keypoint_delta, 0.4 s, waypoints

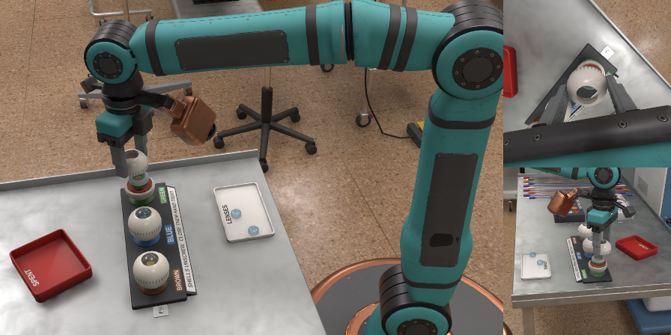R -212 690 866, 0 100 0, 40 0 92, 56. Camera 1655, 1 63 78, 100 -1 0

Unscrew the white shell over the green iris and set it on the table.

R430526486496500513503500487
